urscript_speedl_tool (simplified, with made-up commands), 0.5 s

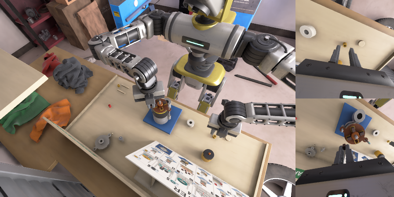R -46 540 320, 0 100 0, 99 0 11, 8. L 240 681 235, 0 100 0, 90 0 -43, 28. Base. Camera 1586, -9 83 54, 99 11 0

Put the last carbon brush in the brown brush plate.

right: speedl(in_tool([-0.004, 0.078, 0.002, 0.00, 0.00, -0.26]), a=5)
right: rq_move(255)
left: speedl(in_tool([0.000, 0.000, 0.000, 0.00, 0.00, 0.00]), a=5)
left: rq_move(190)
set_base([0.000, 0.000, 0.000])
